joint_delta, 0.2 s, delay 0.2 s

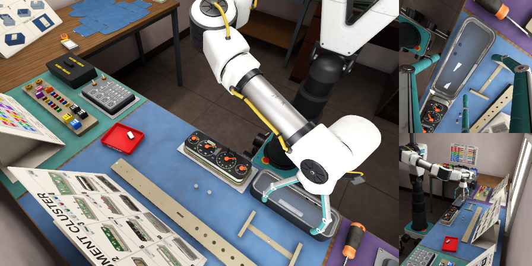R joints 79 7 -99 80 -100 78 -105, 461 123 67, 0 0 -100, 100 1 0, 147, tips 0 -80 200, 69 40 199, -69 40 200. Torso joints 396. Base. Camera 811 62 684, -49 -38 -79, -62 78 0

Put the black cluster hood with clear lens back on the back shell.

R473491482480476475504501t500500500i500501501m500500500 B500500500
